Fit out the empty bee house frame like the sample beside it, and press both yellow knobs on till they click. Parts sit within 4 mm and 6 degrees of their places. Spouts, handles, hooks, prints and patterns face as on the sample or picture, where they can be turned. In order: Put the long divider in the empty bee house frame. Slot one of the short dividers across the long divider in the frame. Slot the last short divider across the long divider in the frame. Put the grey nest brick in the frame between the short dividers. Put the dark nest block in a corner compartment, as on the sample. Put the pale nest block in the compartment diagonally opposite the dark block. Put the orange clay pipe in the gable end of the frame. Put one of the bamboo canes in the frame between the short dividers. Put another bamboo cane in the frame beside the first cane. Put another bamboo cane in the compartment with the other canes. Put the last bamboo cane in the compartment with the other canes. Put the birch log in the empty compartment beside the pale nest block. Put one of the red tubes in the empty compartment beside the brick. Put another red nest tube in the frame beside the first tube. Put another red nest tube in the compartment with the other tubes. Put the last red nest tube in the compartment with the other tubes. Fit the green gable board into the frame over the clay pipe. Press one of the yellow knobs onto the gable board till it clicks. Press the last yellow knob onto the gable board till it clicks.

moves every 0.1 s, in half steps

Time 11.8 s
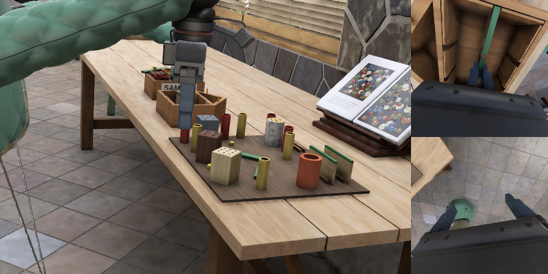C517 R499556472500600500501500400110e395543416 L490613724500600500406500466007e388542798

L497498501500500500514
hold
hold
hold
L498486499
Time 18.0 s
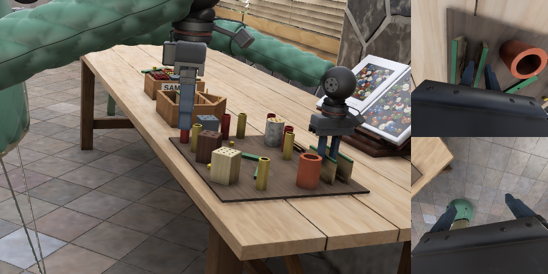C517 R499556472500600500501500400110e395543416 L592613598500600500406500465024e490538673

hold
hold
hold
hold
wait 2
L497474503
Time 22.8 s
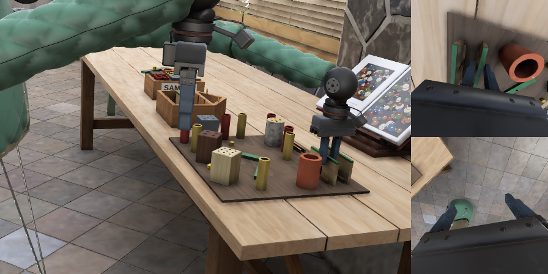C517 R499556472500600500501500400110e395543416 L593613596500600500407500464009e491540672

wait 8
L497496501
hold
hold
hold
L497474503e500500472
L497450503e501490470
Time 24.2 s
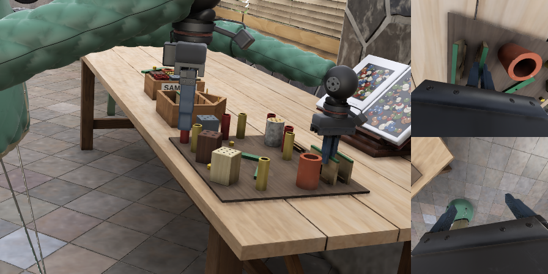C517 R500556472500600500501500400110e395543416 L593610596500600500407500464007e491539671

L497420501e496478472
L494410504e495474476
L483410521500494500500e495466502
L466428542500486500500e493468538
L449450568500476500500e486466576
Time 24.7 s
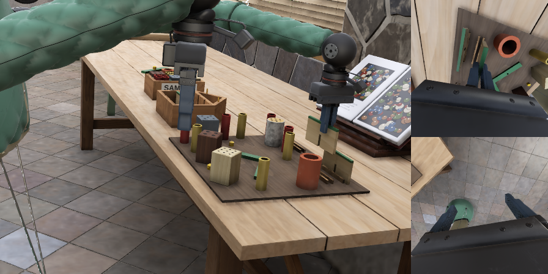C517 R499556472500600500501500400110e395543416 L589591601501600500409501458007e488527678

L436466584500472500500e481468596
L427480594499468502500e474474606
L425488595499466502500e471482605
L426496591499466502500e466486599
L425498595499466502500e463486597
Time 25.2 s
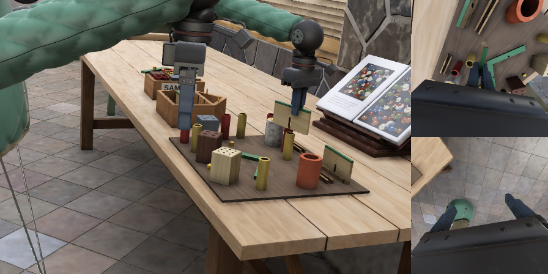C517 R499556472500600500501500400110e394543416 L571588624501600500425501434007e480517709

L425498595499466502500
L425498595499466502500
L425498595500466500500e454494587
L425498595502466501500e452494582
L426498593501466503500e448496580
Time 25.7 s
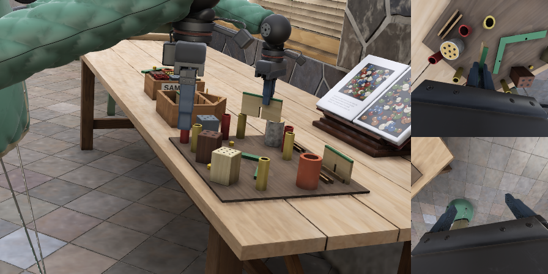C517 R499556472500600500501500400110e395543416 L552587648501600500448501415007e465512736

L426498593499468502500e444498579
L426498593499468502500e441500577
L425498595500466500500e436504578
L427498595500466500500e432506576
L425498595499466502500e432510572
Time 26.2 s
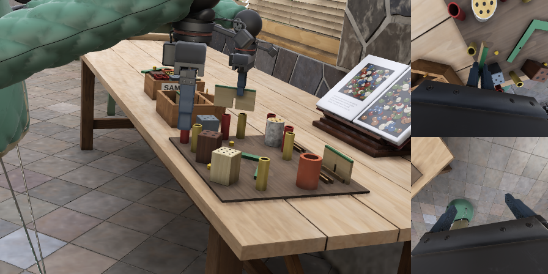C517 R499556472500600500501500400110e395543416 L533588672501600500475500403007e446511759

L426496591501468503500e432512567
L428498592502468501500e425516569
L428498592500468500500e422520565
L426498593499466502500e418526564
L426496591499466502500e418530559
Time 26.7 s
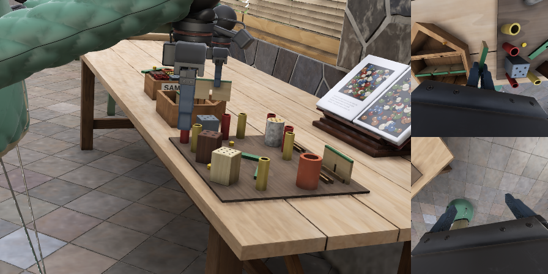C517 R499556472500600500501500400110e395543416 L515588695500600500505500400007e423515778

L429498590500468500500e417534555
L431502591500468500500e414538553
L435506581502472501500
L448512565502478501500
L462516547500484500500
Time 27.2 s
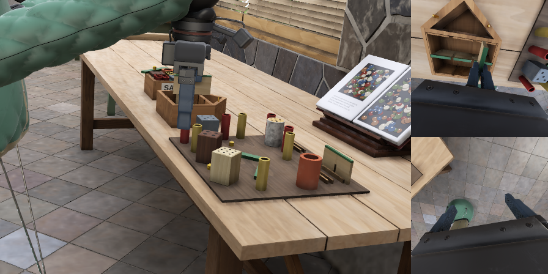C517 R499556472500600500501500400110e395543416 L499590715501600500529500404007e400526792

L477518530499488502500
L487518516
Le509512499
L497502501
hold
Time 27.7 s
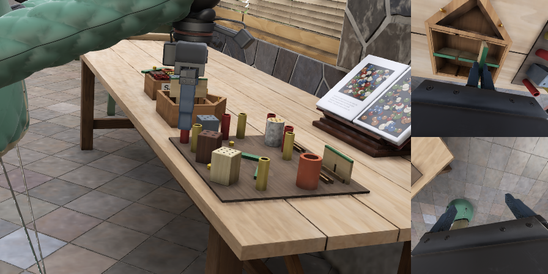C517 R499556472500600500501500400110e395543416 L497593718500600500532500405007e396531795

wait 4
L498498499
L499498497
hold
hold
hold
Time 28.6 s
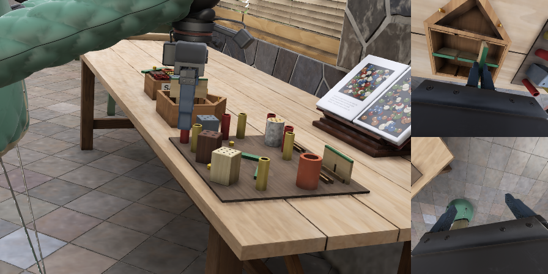C517 R499556472500600500501500400110e395543416 L497593717500600500532500405007e397531794

L497502501500498500500
L497508503500496500500
L497514503500496500500
L497520501
L498532499
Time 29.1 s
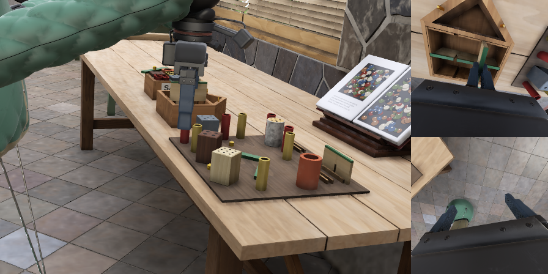C517 R499556472500600500501500400110e395543416 L497597718500600500534500406007e397532795

L497544501
L497542501
L497534501
L498536499
L498542499
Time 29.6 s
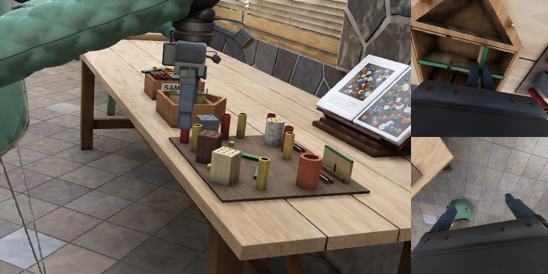C517 R499556472500600500501500400110e395543416 L497608717500600500534500406007e398535795

L497538501
L497526501
L497510501
hold
hold
hold
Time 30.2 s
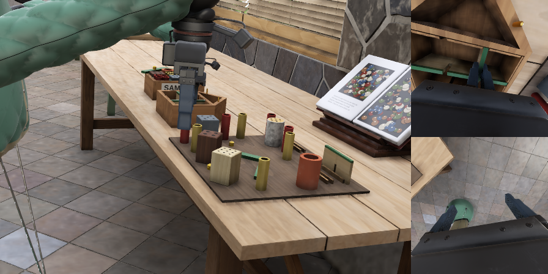C517 R499556472500600500501500400110e395543416 L497613718500600500534500406007e398536795

L499500502500500500514
hold
hold
hold
L498494499
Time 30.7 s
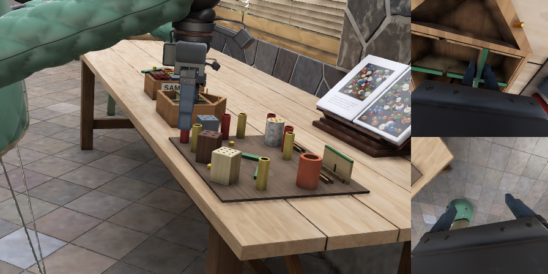C517 R499556472500600500501500400110e395543416 L497613718500600500534500406021e399536795

L498474499
L498454499
L505442493501504498500e511480494
L515444480500508500500e529472486
L540454456500516500500e564458470
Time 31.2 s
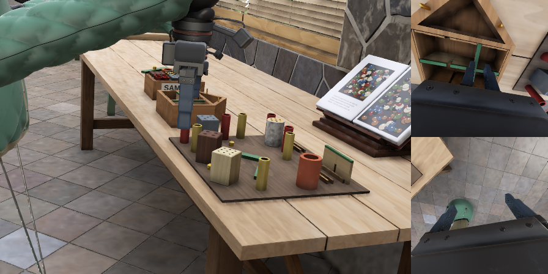C517 R499556472500600500501500400110e395543416 L499602715500600500531500405021e399533794

L561472434500526500503e594454454
L573484420500530500500e609456443
L575492416500532500500e612466437
L575498416500534500500e612472431
L578498415499534497500e610478426
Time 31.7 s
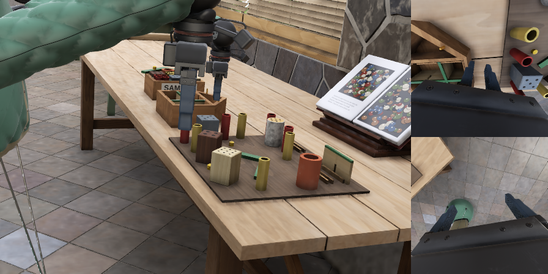C517 R500556472500600500501500400110e395543416 L519599694499600500503500400024e424523780

L577498417499532497500e602482425
L577496417498534499500e599488421
L576496414500534500500e599492415
L578498415501534498500e597498410
L578500415501534498500e591502409
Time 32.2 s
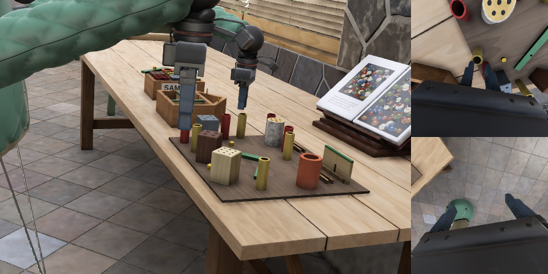C517 R499556472500600500501500400110e394543416 L539599671500600500473500404024e448519760

L576496419498532499500e584508409
L576496419498532499500e581512406
L576498419499532497500e578516402
L577498417501534498500e576522397
L577496417501534498500e571522393
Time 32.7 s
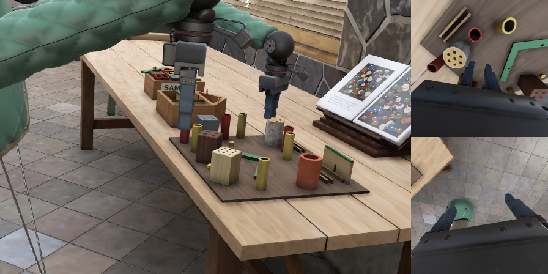C517 R499556472500600500501500400110e394543416 L560599650499600500446500416024e467521738

L577498417499534497500e568526390
L577496417499532497500e564528386
L576498419501532498500e560532380
L576496419501532498500e556536374
L577496417498534499500e553538364
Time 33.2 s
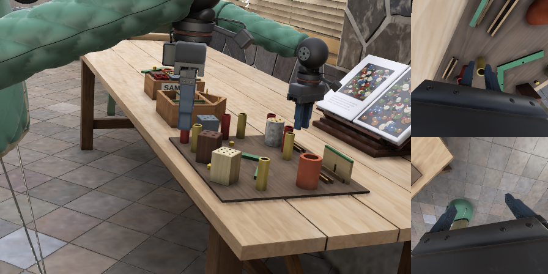C517 R499556472500600500501500400110e394543416 L580599627500600500424500436024e481526711

L576496419498534499500
L576496419501532498500
L575498420501532498500
L568500428501530498500
L556504443499524497500
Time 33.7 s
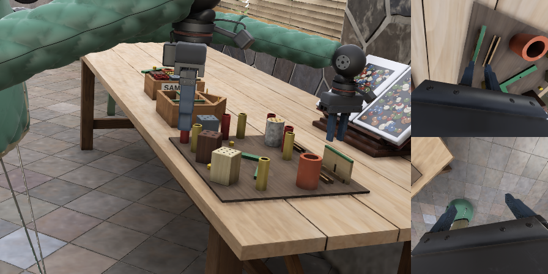C517 R499556472500600500501500400110e395543416 L600600606499600500409499460024e490535675

L535506462500516496500
L518508482502510496500
L507504499501504498500
hold
hold
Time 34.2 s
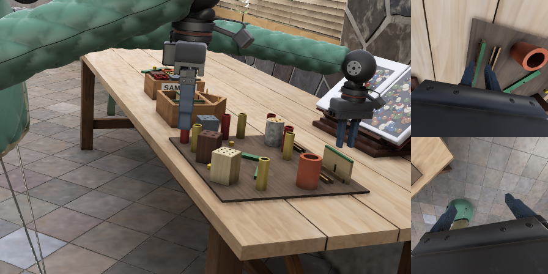C517 R499556472500600500501500400110e395543416 L604602602500600500406500466024e491540661

hold
hold
L495514502
L495532502
L494546504e501540460
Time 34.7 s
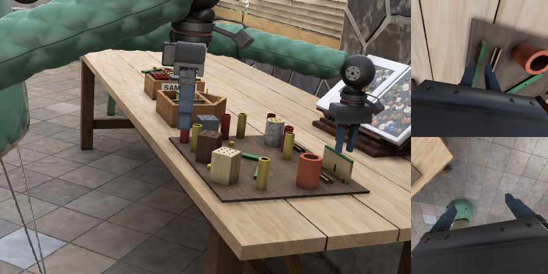C517 R499556472500600500501500400110e395543416 L604606602500600500406500465024e491542662

L496544505
L497530503
L495518502
L493506501
hold
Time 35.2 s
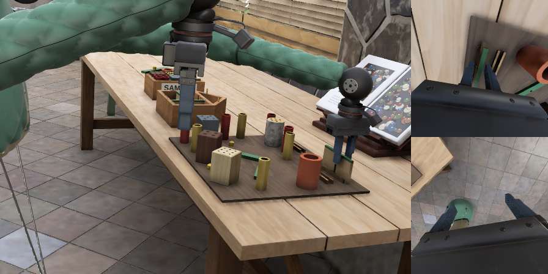C517 R499556472500600500501500400110e395543416 L604613602500600500406500465024e491545662

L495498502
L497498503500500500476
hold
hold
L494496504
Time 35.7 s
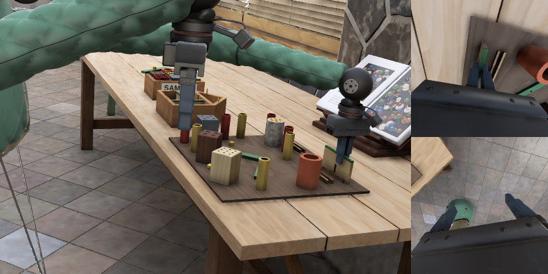C517 R499556472500600500501500400110e395543416 L604613602500600500406500465007e491546661

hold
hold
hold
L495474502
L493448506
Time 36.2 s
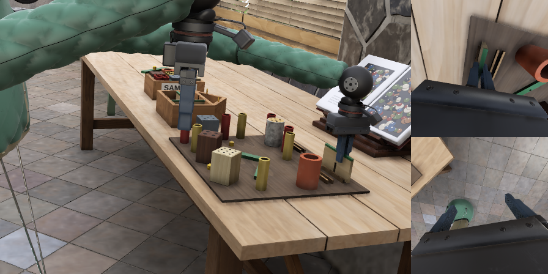C517 R499556472500600500501500400110e395543416 L604611602500600500406500465007e491545662

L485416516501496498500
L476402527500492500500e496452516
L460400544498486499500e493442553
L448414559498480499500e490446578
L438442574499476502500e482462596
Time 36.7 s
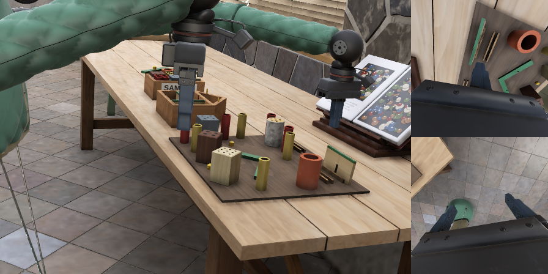C517 R499556472500600500501500400110e395544416 L595589612501600500411501455000e489529680

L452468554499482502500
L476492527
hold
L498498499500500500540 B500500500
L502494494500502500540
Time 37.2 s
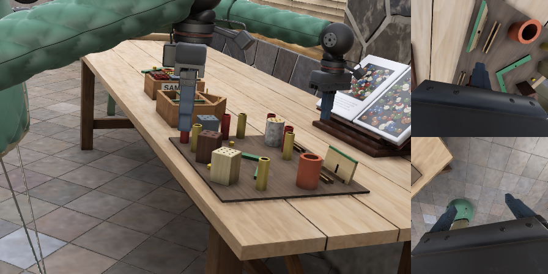C517 R499556472499600500500500400110e394543416 L591587616501600500413501450008e486524690

L513490484500506500540
L530492463500512500527
L544498444500518500500
L546518439500518500500
L538540448500516500500
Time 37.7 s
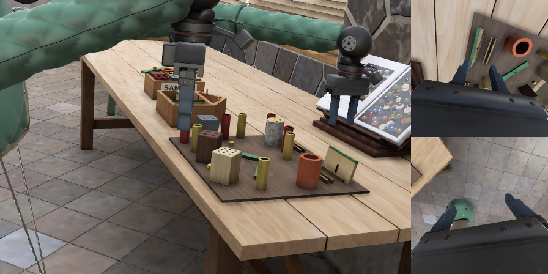C517 R499556472500600500500500400110e394543416 L601589604500600500408500461046e490530671

L525556469500512500500
L512558487
L501550498501502498500e502546441
L497536501
L496516500
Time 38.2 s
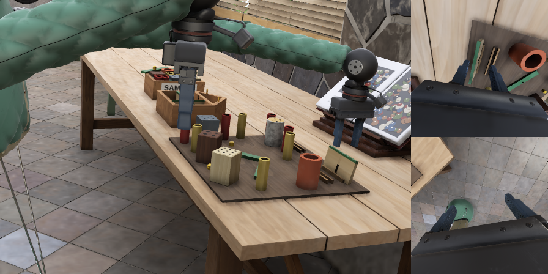C517 R499556472500600500501500400110e394543416 L604601601500600500406500465046e491539659

L496506500
hold
hold
hold
L493506506
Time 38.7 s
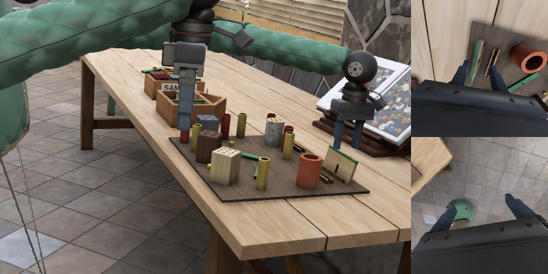C517 R499556472500600500500500400110e394543416 L604602600500600500406500465046e491540659

L493518508
L494532509
L496538505
L495534502500502500500
L495526502
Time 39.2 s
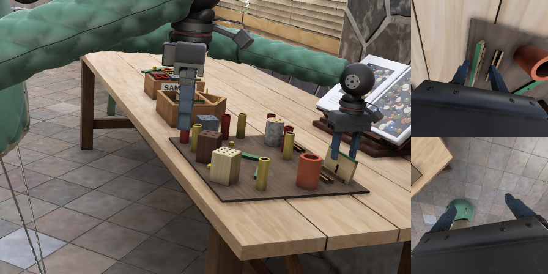C517 R499556472500600500500500400110e394543416 L604611601500600500406500466046e491544660

L494516504
L494510504
hold
hold
L495496502500500500460
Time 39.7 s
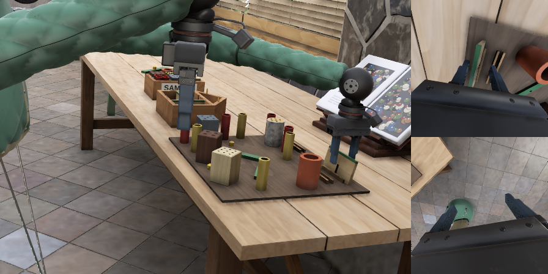C517 R499556472500600500500500400110e394543416 L604613601500600500406500466046e491546661

L495496502500500500460
L495498502500500500460
L497498503500500500471
hold
hold
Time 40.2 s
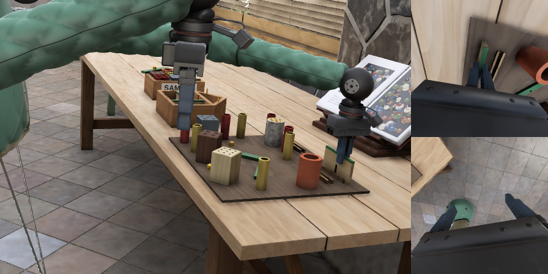C517 R499556472500600500500500400110e394543416 L604613601499600500406500466007e491546660

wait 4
L494496504
hold
L494496504
hold
hold
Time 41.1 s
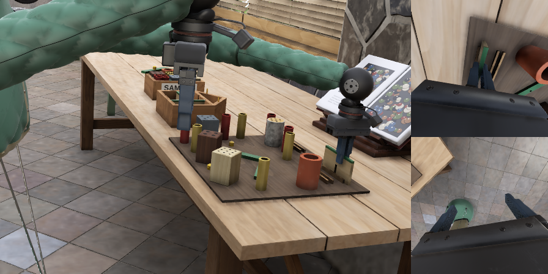C517 R499556472500600500500500400110e394543416 L604613601499600500406500466007e491546661

L494474504
L491448507498498499500e499486476
L485418516499496497500
L476398527501492498500
L461402543500486500500
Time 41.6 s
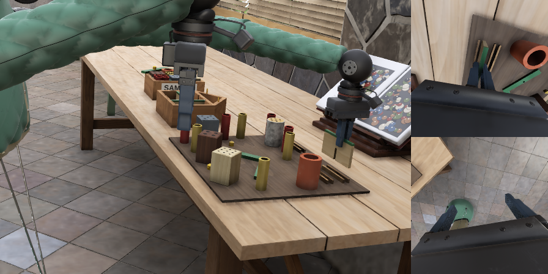C517 R499556472500600500501500400110e394543416 L602599604501600500407501463007e490536668

L448416559499480502500e486450576
L437440576499476502500e483454596
L430460584499472502500e476464607
L423480590499470502500e471478614
L422492591499470502500e470484606
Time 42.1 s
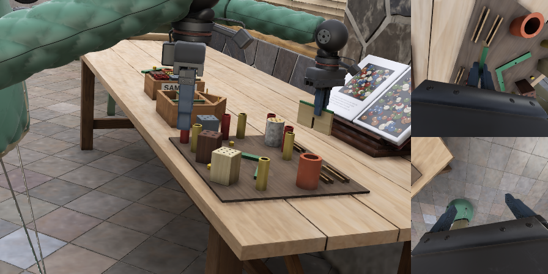C517 R499556472500600500500500400110e394543416 L586585622501600500417501444007e484522699

L420498593499470502500e464486604
L420498591499470502500
L423498590499470502500
L421498593499470502500e454494592
L422498591499470502500e453494585
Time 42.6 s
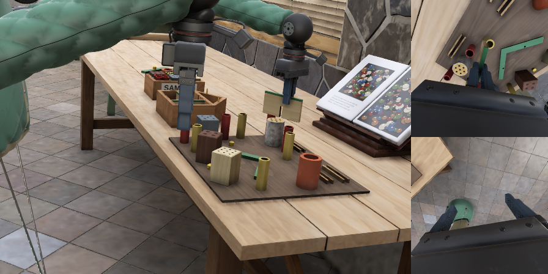C517 R499556472500600500500500400110e394543416 L566585645501600500435500424007e471516729

L422498591499470502500e447496584
L419500593500468500500e445502583
L419500593502468501500e442502580
L421498593501470503500e439504577
L422498591499470502500e438508572
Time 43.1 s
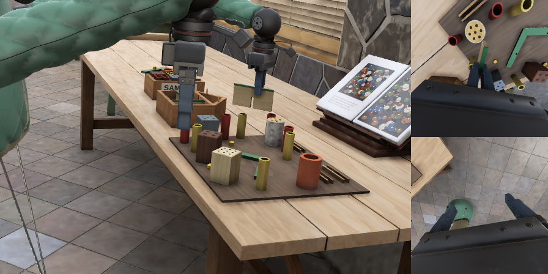C517 R499556472500600500500500400110e394543416 L547585668501600500458501409007e453514753

L422498591499470502500e431510574
L423500590499470502500e431512569
L421498593500470500500e425516569
L422498591500470500500e424518564
L422498591499470502500e421522563
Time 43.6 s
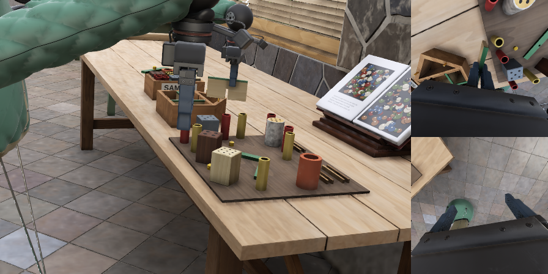C517 R499556472500600500500500400110e394544416 L527585691501600500484500401007e431517774

L423496590499470502500e418526560
L423498590502470501500e417532555
L423498590502470501500e414536554
L423498590500470500500e408538551
L423502590499472502500e408544547
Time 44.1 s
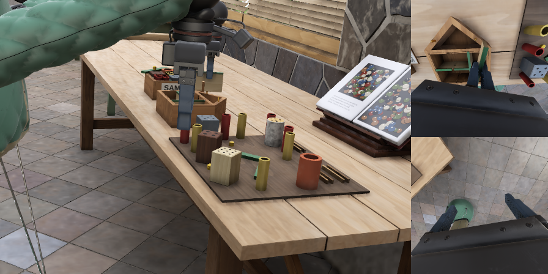C517 R499556472500600500500500400110e394543416 L507585715501600500511500401007e405526790

L427508585499472502500e413544538
L434514579502474501500
L445520562502480501500
L461524543500486500500
L477524525500492500500
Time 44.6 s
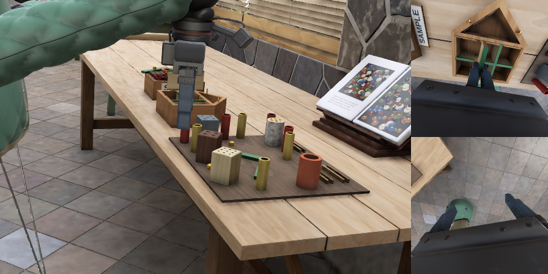C517 R499556472500600500500500400110e394544416 L492590732500600500531500405007e384538799

L489520511500496500500
L496510505
L497502501
hold
hold
hold
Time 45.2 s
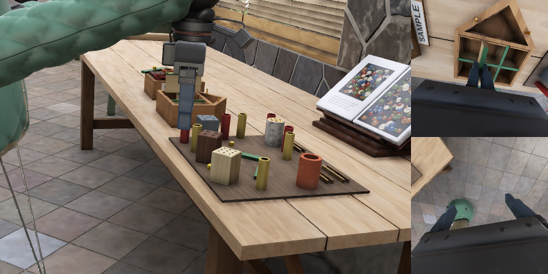C517 R499556472500600500500500400110e395544416 L491593734500600500532500405007e382540799

L498498499
hold
L499498497
hold
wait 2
L501502498500498500500
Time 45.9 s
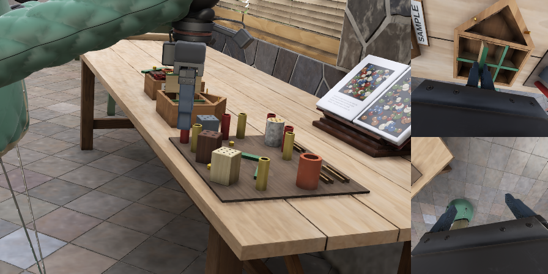C517 R499556472500600500500500400110e395544416 L491593733500600500532500405007e383540799

L501508498500496500500
L499514497
L498520499500498500500
L498532499
L497546501
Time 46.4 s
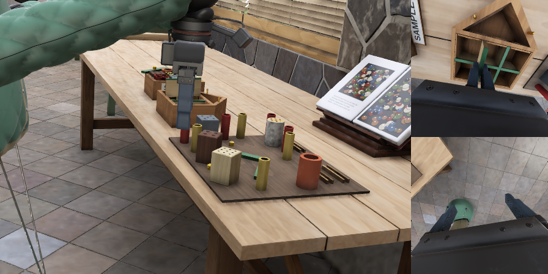C517 R499556472500600500500500400110e395543416 L491598733501600501534501406007e383540799

L501556503
L501538503
L499536502
L497540501
L497534501
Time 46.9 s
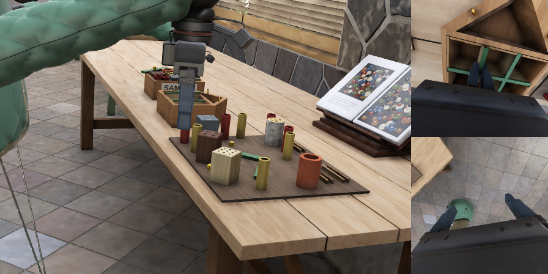C517 R499556472500600500500500400110e395544416 L491611733500600500534500406007e384543799

L498524499
L498510499
hold
hold
L497500501500500500514
hold
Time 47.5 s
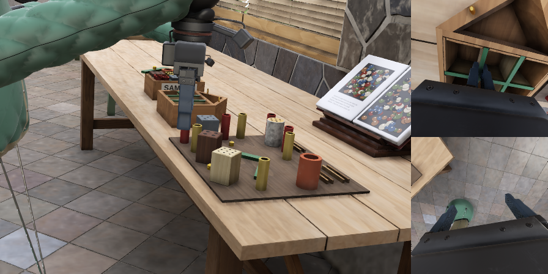C517 R499556472500600500500500400110e395544416 L491613733499600500534500406007e385543799

hold
L498498499501500498500
L498486499
L498466499
L499448493
